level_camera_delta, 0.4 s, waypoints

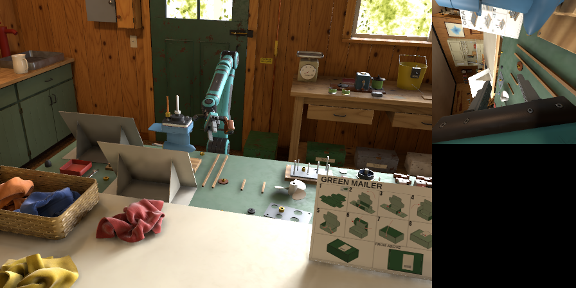R -2 792 1860, 10 37 -92, -30 90 32, 56. Base. Camera 967, 1 41 91, 100 -2 0

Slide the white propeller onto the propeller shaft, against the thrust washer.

R636490419504490505500 B500500500
